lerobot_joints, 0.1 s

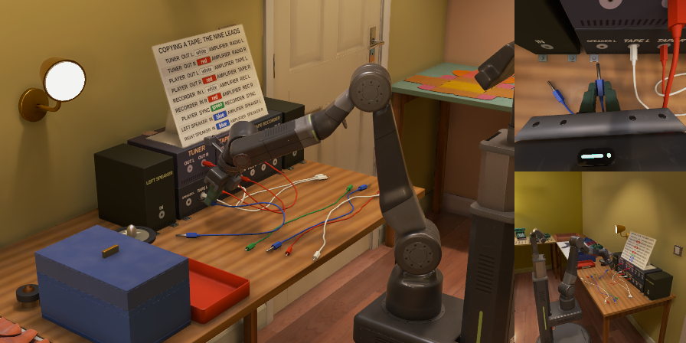R joints -29 25 87 -18 42 35, 599 182 874, 49 4 -87, 9 -100 0, 13. Torso joints 242. Base. Camera -775 1728 1738, 58 -74 -35, -79 -62 -1
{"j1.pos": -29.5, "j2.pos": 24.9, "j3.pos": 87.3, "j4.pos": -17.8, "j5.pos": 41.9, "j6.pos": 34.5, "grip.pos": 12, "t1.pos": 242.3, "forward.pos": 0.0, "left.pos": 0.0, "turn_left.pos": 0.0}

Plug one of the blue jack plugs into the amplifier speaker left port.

{"j1.pos": -28.8, "j2.pos": 28.5, "j3.pos": 86.0, "j4.pos": -20.9, "j5.pos": 40.5, "j6.pos": 40.8, "grip.pos": 0, "t1.pos": 242.3, "forward.pos": 0.2, "left.pos": 0.0, "turn_left.pos": 0.0}
